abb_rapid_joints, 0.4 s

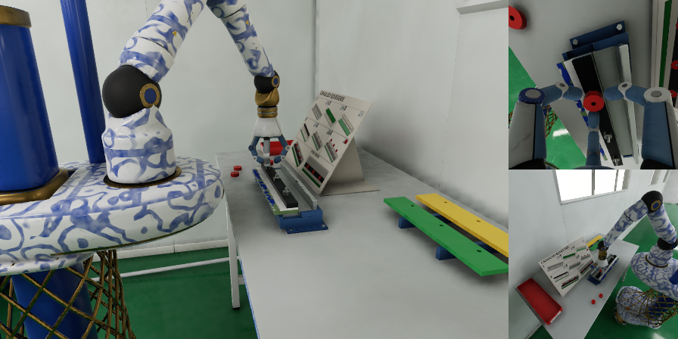R joints -46 38 -7 110 8 33 80, 391 287 78, 0 0 -100, 68 -73 -1, 36, tips 0 -26 133, 23 13 132, -22 13 132. Torso joints 576. Base. Camera 176 -765 406, 15 94 -30, 98 -17 -4
MoveAbsJ [-46.2,37.5,-7.0,110.0,8.5,33.0,80.5], vmax, fine, tool0;
g_MoveTo 36.0;
Set_thumb [0.0,-26.0,133.0];
Set_index [23.1,12.6,132.1];
Set_middle [-21.9,13.4,132.1];
Set_torso [576.2];
Set_base [0.0,0.0,0.0];

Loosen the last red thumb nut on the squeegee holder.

MoveAbsJ [-56.2,38.7,-19.2,110.5,21.4,34.1,124.8], vmax, fine, tool0;
g_MoveTo 30.1;
Set_thumb [0.0,-22.0,133.0];
Set_index [20.1,11.1,133.1];
Set_middle [-19.4,10.9,133.1];
Set_base [0.1,0.0,0.0];
